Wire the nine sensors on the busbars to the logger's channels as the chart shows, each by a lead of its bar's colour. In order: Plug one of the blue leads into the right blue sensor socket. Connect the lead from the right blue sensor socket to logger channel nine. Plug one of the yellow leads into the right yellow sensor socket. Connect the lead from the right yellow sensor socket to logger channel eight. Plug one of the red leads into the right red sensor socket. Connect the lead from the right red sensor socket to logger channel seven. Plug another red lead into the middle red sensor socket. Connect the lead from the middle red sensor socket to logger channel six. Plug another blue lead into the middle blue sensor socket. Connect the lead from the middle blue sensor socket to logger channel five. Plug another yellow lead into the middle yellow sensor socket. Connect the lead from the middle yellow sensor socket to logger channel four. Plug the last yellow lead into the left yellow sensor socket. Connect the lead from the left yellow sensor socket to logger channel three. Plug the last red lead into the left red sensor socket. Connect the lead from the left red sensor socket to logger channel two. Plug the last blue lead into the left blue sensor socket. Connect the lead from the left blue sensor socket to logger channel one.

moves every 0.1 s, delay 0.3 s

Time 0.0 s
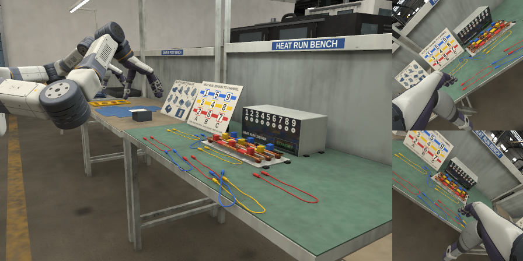C513 R455532520500600500586500551096t515488623i521606624m504606625r487607622l472604602e422528438 L408538609500600500414500449096t515512623i521394624m504394625r487393622l472396602e323521641

hold
Rm500498500
Ri498500500m500481499r500489501l500498501
Ri496500500m500456485r500458494l502476507
Ri495500500m502445462r502437467l506446496
Rm502459456r503449447l507439468
Ri498500500m502482469r502477457l505461455
Rl501488464
Rm500499494r500500496l500500486
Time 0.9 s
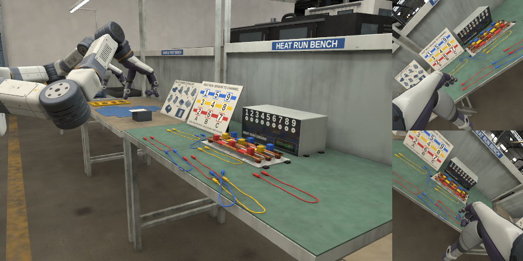C513 R455532520500600500586500551073t515488623i516605624m505548591r489543591l477550598e422528438 L408538609500600500414500449096t515512623i521394624m504394625r487393622l472396602e323521641

Rt500501500i500499500m500500495r500500495l500501494
Rt500512501i500489501
R500499500t500514501i500488501
Rt500513499i499485495
Rt500511493i500486488
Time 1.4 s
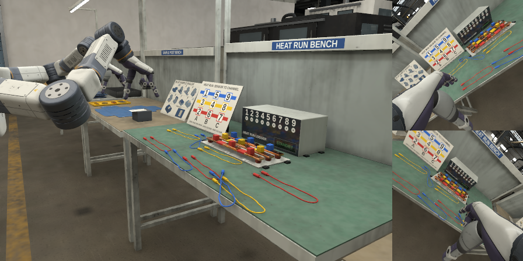C513 R455532520500600500586500551066t515491624i516601625m506544574r490540567l478539561e422528438 L408538609500600500414500449096t515512623i521394624m504394625r487393622l472396602e323521641

Rt501513485i501487483
Rt500511485i501490488
Rt501511489i501490494
Rt501514495i501490499
Rt502515498i502488500
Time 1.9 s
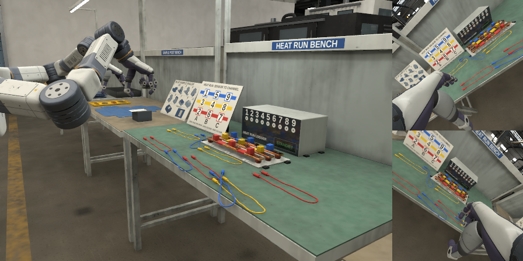C513 R455532520500600500586500551032t516514611i516577609m506544574r490540566l478539560e422528438 L408538609500600500414500449096t515512623i521394624m504394625r487393622l472396602e323521641

Rt501509499i501495500
Ri500495500
Rt500501500i500497500
Rt499495499i500496498r500501499l501500499
Rt500506496i502487494m500500498r500500498l501501498
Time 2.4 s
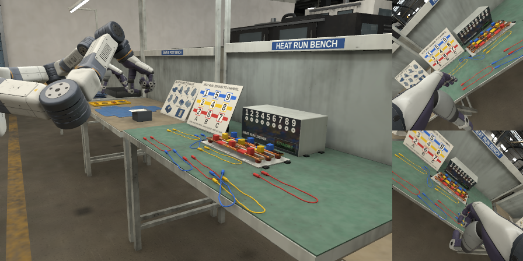C513 R455532520500600500586500551009t518530606i518565608m506543574r490540566l478539560e422528438 L408538609500600500414500449096t515512623i521394624m504394625r487393622l472396602e323521641

Rt500501499i500498499m500500501r500501500l501500500
Rt501510497i501493497m500500499r500500498l500500499
Rt500499502i499506503m500500501r500500501l500500501
Rt500499502m500500501
hold
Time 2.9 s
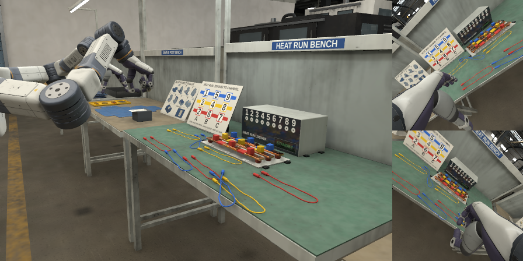C513 R455532520500600500586500551002t517533604i519557605m506543574r490540565l479539559e422528438 L408538609500600500414500449096t515512623i521394624m504394625r487393622l472396602e323521641

hold
B500500501
B502500506
B506500515
B510500525
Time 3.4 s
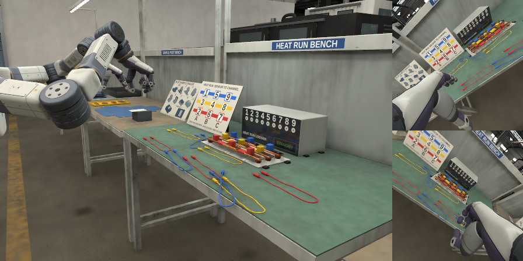C513 R455532520500600500586500551005t517532606i518562607m506543574r490540566l479539560e422528438 L408538609500600500414500449096t515512623i521394624m504394625r487393622l472396602e323521641

B513500535
B516499544
B520498553
B523498561
B524497566
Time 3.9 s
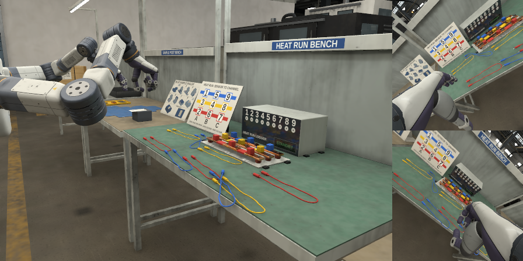C513 R457532539500600500580500560005t517532606i518562607m506543574r490540566l479539560e433528454 L401538622500600500420500440096t515512623i521394624m504394625r487393622l472396602e314521645

B525495572
B526493576
B526492580
B525491580
B524489581
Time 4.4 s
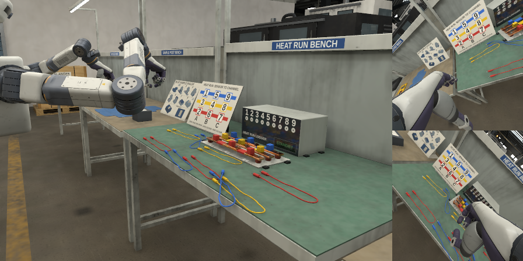C513 R456532583500600500563500578005t517532606i518562607m506543574r490540566l479539560e455528495 L381538650500600500438500422096t515512623i521394624m504394625r487393622l472396602e291521650

B523488581
B521488579
B518488575
B515488570
B512489563
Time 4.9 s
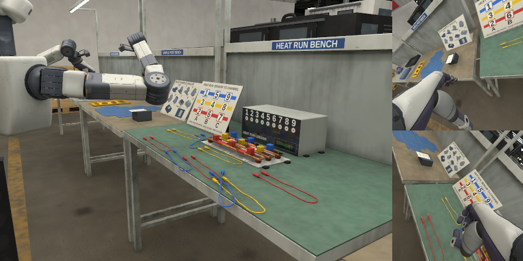C513 R442532630500600500537500593005t517532606i518562607m506543574r490540566l479539560e467528545 L351538671500600500463500407096t515512623i521394624m504394625r487393622l472396602e264521644

B510490557
B508491549
B507493540
B505495530
B502496521
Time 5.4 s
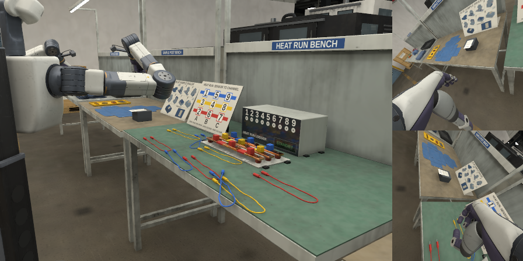C513 R424532655500600500516500599005t517532606i518562607m506543574r490540566l479539560e467528575 L326538677500600500484500401096t515512623i521394624m504394625r487393622l472396602e248521633

B501498511
hold
hold
hold
hold
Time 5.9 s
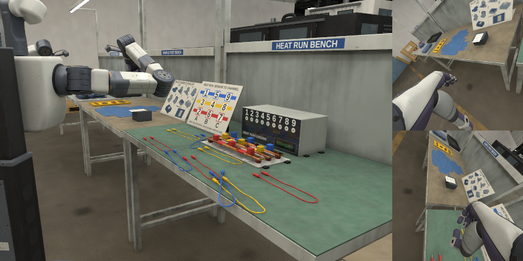C513 R416532664500600500508500600005t517532606i518562607m506543574r490540566l479539560e464528591 L316537677500600500492500400096t515512623i521394624m504394625r487393622l472396602e241521626

hold
R500501500 L500501500
R500505500e500505500 L500505500e500505500
R500512500e500512500 L500512500e500512500
R500520500e500519500 L500520500e500520500
R500526501e501524499 L500526500e499525500
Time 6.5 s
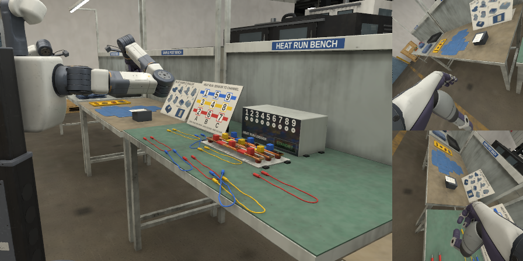C513 R416532664500600500508500600005t517532606i518562607m506543574r490540566l479539560e464528590 L316538677500600500492500400096t515512623i521394624m504394625r487393622l472396602e241521626

R500529500e501526499 L500529500e499527499
R500526500e501525499 L500527500e499526500
R500524500e500524500 L500524500e500524500
R500523500e500524500 L500524500e500523500
R500523500e500523501 L500523500e500523500
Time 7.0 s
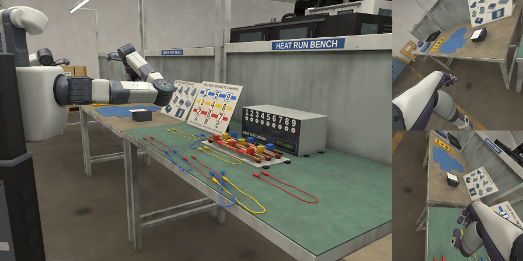C513 R416546664500600500508500600005t517532606i518562607m506543574r490540566l479539560e464541590 L316551677500600500492500400096t515512623i521394624m504394625r487393622l472396602e241533626

R500519500e499521502 L500519500e501521500
R500512500e498516503 L500512500e501515501
hold
hold
hold
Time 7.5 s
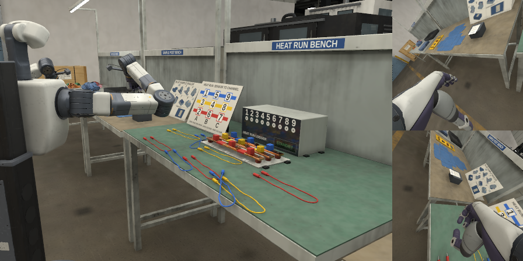C513 R416556664500600500508500600005t517532606i518562607m506543574r490540566l479539560e464552590 L316562677500600500492500400096t515512623i521394624m504394625r487393622l472396602e241544626

hold
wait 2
R499501500500500501500
R497501500500501502500
R496500500500501504500e501499499
R494500499500502506500e504497495
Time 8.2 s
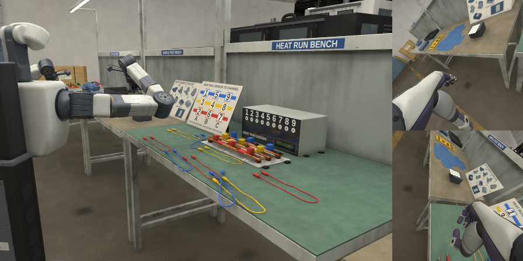C513 R416556664500600500508500600005t517532606i518562607m506543574r490540566l479539560e464552590 L316561677500600500492500400096t515512623i521394624m504394625r487393622l472396602e241544626

R493500499501503508500e505497493
R490500499500503511500e504498494
R488501498500504513500e504500494
R487500498499505515500e506498491
R486499498499506517500e507496489
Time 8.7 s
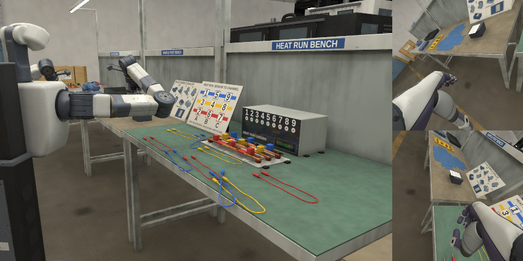C513 R412556664490599501511500599005t517532606i518562607m506543574r490540566l479539560e465551588 L316561677500600500492500400096t515512623i521394624m504394625r487393622l472396602e241544626

R484497497498507520500e506496490
R483497495497508523500e506497489
R483495495495509525500e508496486
R483493495494510527500e508495485
R483490494492511529500e507495486
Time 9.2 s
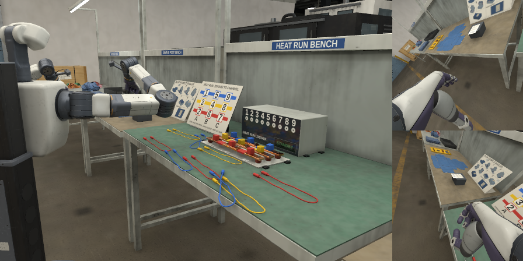C513 R404555662460592501520508598005t517532606i518562607m506543574r490540566l479539560e468550584 L316562677500600500492500400096t515512623i521394624m504394625r487393622l472396602e241545626

R483487494490512531500e507496486 L500500500
R486484494488514534500e507496484
R488481495486516537500e508496481
R492478496483517539500e509496479
R497476497481517541500e508496480
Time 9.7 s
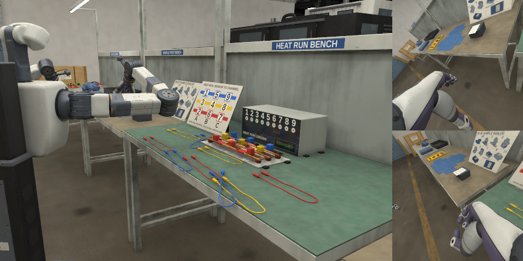C513 R393549659421561502528535589005t517532606i518562607m506543574r490540566l479539560e472547576 L316562677500600500492500400096t515512623i521394624m504394625r487393622l472396602e241545626

R503474500479518543500e508497479
R509473502477519545500e507498478
R516473504474520547500
R524475506472520549500
R532477508471520552500
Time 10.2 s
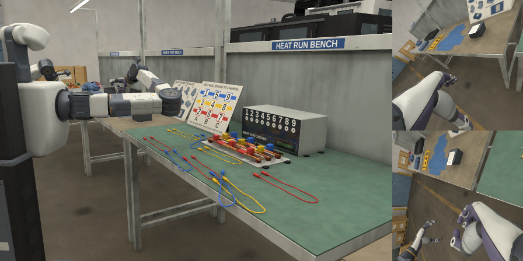C513 R390534659402497521511577563006t517532606i518562607m506543575r490540566l479539560e476545565 L316562677500600500492500400096t515512623i521394624m504394625r487393622l472396602e241544626

R539481509471520555500
R547486510471520557500
R556492509471520561500
R563500507471520564500
R569508504472521568500
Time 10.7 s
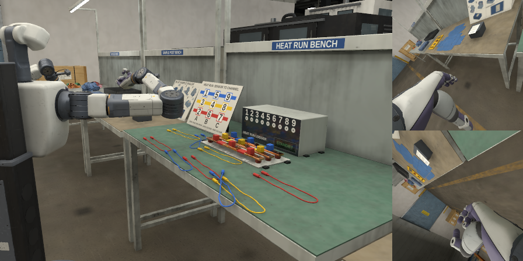C513 R408520665449447568448582525006t517532606i518562607m506543575r490540566l479539560e478546552 L316562677500600500492500400096t515512623i521394624m504394625r487393622l472396602e241544626

R573516500475522570500
R572524496478523568500
R567529492482523563500
R558531490485523556500
R549532488486522549500
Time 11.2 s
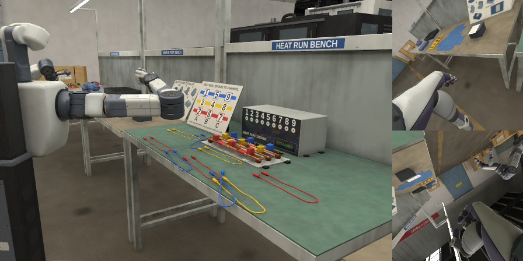C513 R446525668533481593406496533006t517532606i518562607m506543575r490540566l479539560e479544537 L316561677500600500492500400096t515512623i521394624m504394625r487393622l472396602e241544626

R539531487486520543500
R530530486486518538500
R521530485486515533500
R514528484485513530500
R508526482484511528500
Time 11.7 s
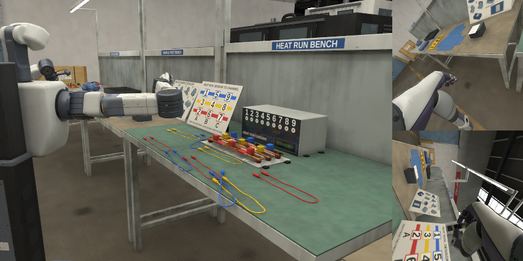C513 R472542662553543573452444568006t517532606i518562607m506543575r490540566l479539560e478541531 L316562677500600500492500400096t515512623i521394624m504394625r487393622l472396602e241544626

R503523479483510527500
R503518472483510526500e500508495
R512508459483513525500e499512486
R533490438486519519500e494509471
R557476419491526508500e488505455
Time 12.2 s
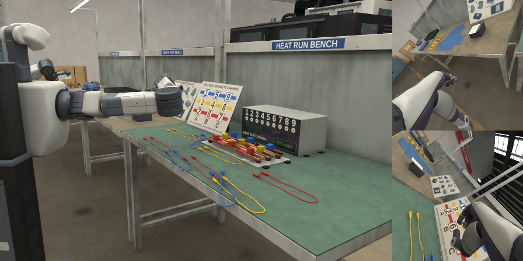C513 R478559651529586541504456590006t517532606i518562607m506543575r490540566l479539560e478540528 L316562677500600500492500400096t515512623i521394624m504394625r487393622l472396602e241545626

R569471409495530500500e484512451 Le500500501
R568475408498531496500e481519454
R561483409500531495500e480523459
R552492410500531496500e479528463
R542500410500530498500e479532470
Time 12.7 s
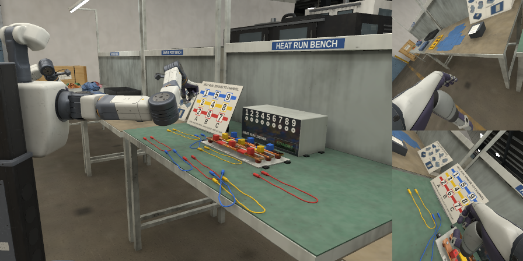C513 R501551614521596517547474584006t517532606i518562607m506543575r490540566l479539560e472547507 L316561677500600500492500400096t515512623i521394624m504394625r487393622l472396602e241544626

R533508413501529500500e478533475
R525515418501527502500e478532479
R517521423501525504500e478533483
R510526428501524506500e479534488
R504529436501522507500e480532492
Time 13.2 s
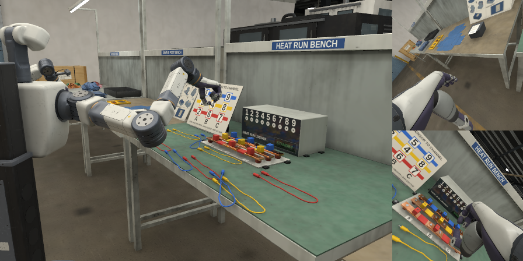C513 R524551568529596506582472550006t517532606i518562607m506543575r490540566l479539560e460563492 L316561677500600500492500400096t515512623i521394624m504394625r487393622l472396602e241545626

R500531443501520507500e480530494
R497531451501518507500e481528496
R494531458501516507500e483526499
R492530465501514507500e485523501
R490528470501512507500e486521502
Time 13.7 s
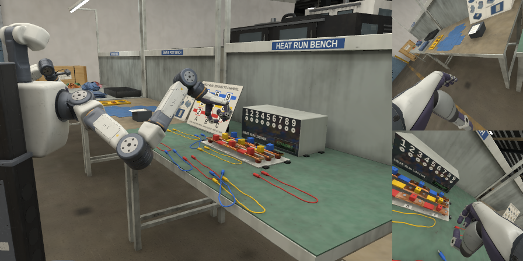C513 R526566535518598499597482514006t517532606i518562607m506543575r490540566l479539560e450579488 L316561677500600500492500400096t515512623i521394624m504394625r487393622l472396602e241545626

R490525476501511507500e488517502
R491522481501509506500e490514502
R493518485500507505500e492512502
R494514490500505504500e494509502
R496509493500503503500e496506502
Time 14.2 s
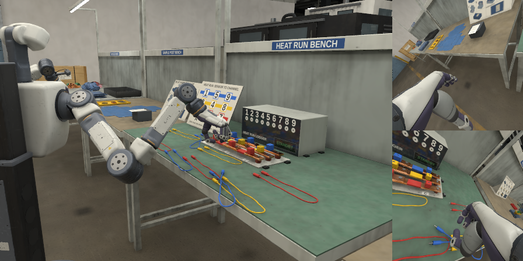C513 R522579520506600499600494493006t517532606i518562607m506543575r490540566l479539560e444588488 L316561677500600500492500400096t515512623i521394624m504394625r487393622l472396602e241545626

R497505497
hold
hold
R500498500
R500487499
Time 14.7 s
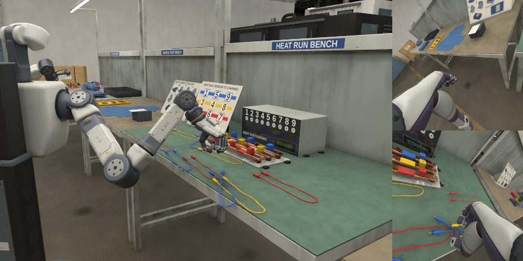C513 R519586515500600500599500485006t517532606i518562607m506543575r490540566l479539560e441593489 L316561677500600500492500400096t515512623i521394624m504394625r487393622l472396602e241545626

R500476499
R500470500
R500472501
R500482501
hold
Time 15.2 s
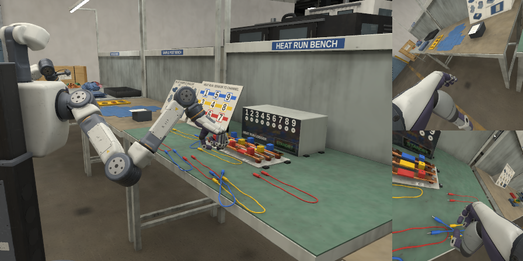C513 R519579515500600500599500485006t517532606i518562607m506543575r490540566l479539560e445588489 L316561677500600500492500400096t515512623i521394624m504394625r487393622l472396602e241545626

hold
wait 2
B500499500
B504493498
B510487495
B508490493
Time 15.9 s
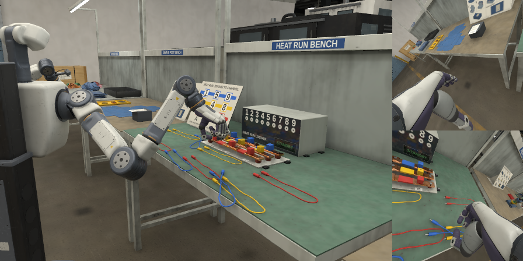C513 R519573515500600500599500485006t517532606i518562607m506543575r490540566l479539560e447586489 L316562677500600500492500400096t515512623i521394624m504394625r487393622l472396602e241545626

hold
hold
hold
hold
hold
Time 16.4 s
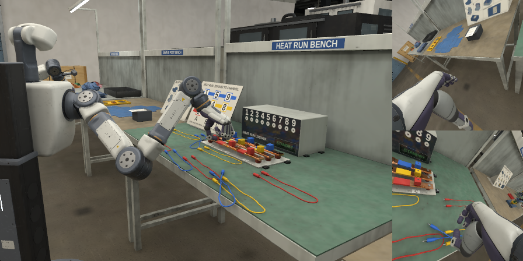C513 R523574515499600500599501484006t517532606i518562607m506543575r490540566l479539560e450586490 L323562680500600500491500400096t515512623i521394624m504394625r487393622l472396602e246545630

hold
hold
hold
hold
hold
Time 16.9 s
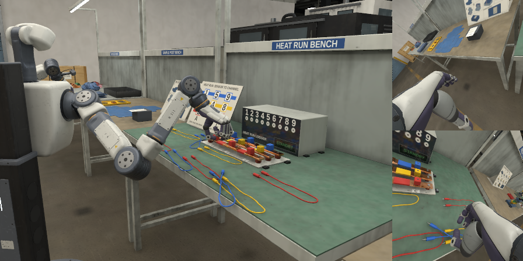C513 R522574514500600500599500484006t517532606i518562607m506543575r490540566l479539560e450586490 L322562679500600500491500400096t515512623i521394624m504394625r487393622l472396602e246545629

hold
R500501500 L500501500
R500506500e500506500 L500506500e500506500
R500515500e500515500 L500515500e500515500
R500523500e499522500 L500523500e500522500
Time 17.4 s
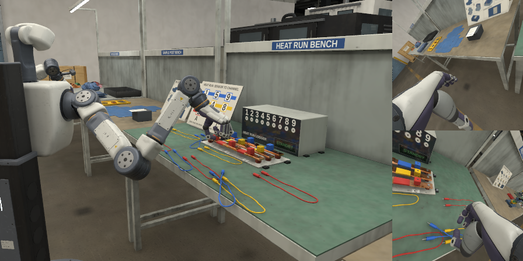C513 R522573514500600500599500484006t517532606i518562607m506543575r490540566l479539560e450586490 L322561679500600500491500400096t515512623i521394624m504394625r487393622l472396602e246545629

R500526500e498524500 L500526500e499524500
R500525500e498523500 L500525500e499523500
R500522500e499522500 L500523500e500522500
R500515500e503518500 L500516500e501518500
R500507500e504510500 Le501510501
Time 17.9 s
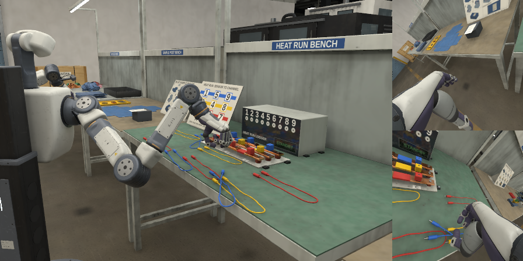C513 R522583514500600500599500484006t517532606i518562607m506543575r490540566l479539560e449596490 L322571679500600500491500400096t515512623i521394624m504394625r487393622l472396602e246555629

hold
hold
hold
hold
R500502501
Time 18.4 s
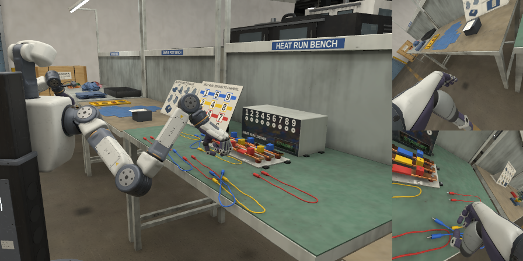C513 R522588514500600500599500484006t517532606i518562607m506543575r490540566l479539560e450600490 L322576679500600500491500400096t515512623i521394624m504394625r487393622l472396602e246559629

R501511505500498500500
R503521508500497500500
R503525507
R501521503500499500500
R500513501
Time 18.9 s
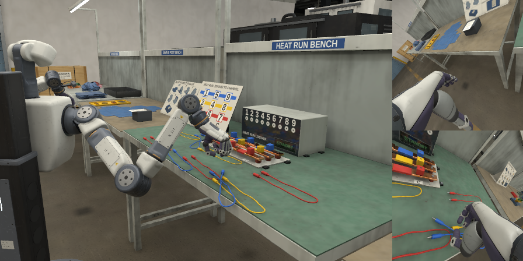C513 R522591516500600500599500485006t517532606i518562607m506543575r490540566l479539560e448603490 L322577679500600500491500400096t515512623i521394624m504394625r487393622l472396602e246560629

hold
hold
hold
hold
R506507505
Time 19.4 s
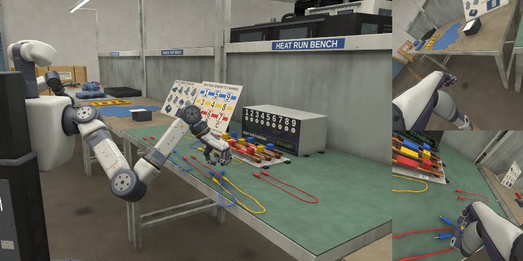C513 R523598517500600500599500487006t517532606i518562607m506543575r490540566l479539560e446605490 L322577679500600500491500400096t515512623i521394624m504394625r487393622l472396602e246560629

R511514510
R512519511500499500500
R510520509
R505518505
R502514501e495508503
R500508500
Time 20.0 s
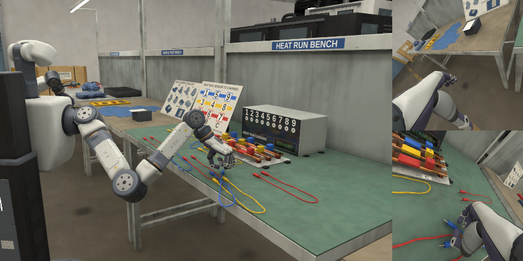C513 R527605521500600500599500488006t517532606i518562607m506543575r490540566l479539560e446607491 L322577679500600500491500400096t515512623i521394624m504394625r487393622l472396602e246560629

hold
hold
hold
R500501500t500505500i500496500
hold
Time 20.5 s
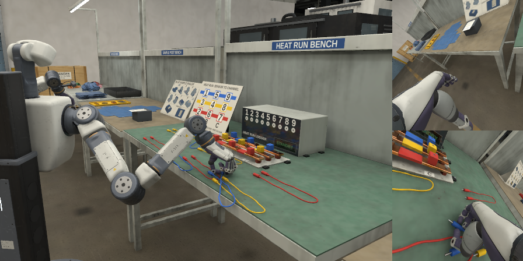C513 R528609521500600500599500488005t517532606i518562607m506543575r490540566l479539560e445609492 L322577679500600500491500400096t515512623i521394624m504394625r487393622l472396602e246559629

Ri500496500
Rt500498500i500499500
Rt501501499i501497499m500500499r500500499l500500499
Rt501503498i501495498m500500497r500500497l500500497
Rt501504498i501495498l501500497
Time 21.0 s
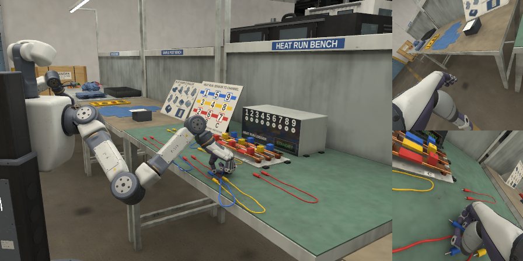C513 R528609521500600500599500488001t517535606i518559608m506543574r490540566l479539560e445609492 L322577679500600500491500400096t515512623i521394624m504394625r487393622l472396602e246560629

R500501500t501505498m500500497r500500497
Ri501495498m500500497r500500497l501501498
Rm500500497l501501498
Rm500500497r500500497l500500498
R501498501m500500497r500500497l500500498
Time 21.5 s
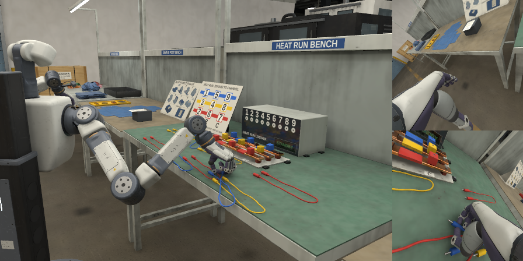C513 R528609521500600500599500488000t518535606i519558607m506543571r490540563l479539557e445609492 L322577679500600500491500400096t515512623i521394624m504394625r487393622l472396602e246560629

R503482503498499499500
R507462506495496497500m500500497r500501497l500501498
R515449515489490494500e530468503
R523446523482484492500e533462506
R529452529479481490500t500505498m500501498r500501499l500501499e531462509
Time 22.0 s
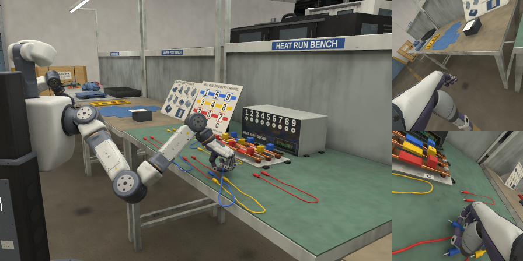C513 R529602522502600497599498490000t518535606i519558607m506543566r490540559l479540553e449605492 L322577679500600500491500400096t515512623i521394624m504394625r487393622l472396602e246560629

R532461532478480489500
R534472533477480488500
R535481535477479488500t501505498m500501499r499501499
R536490536477479488500
R537496536477479488500e513484512
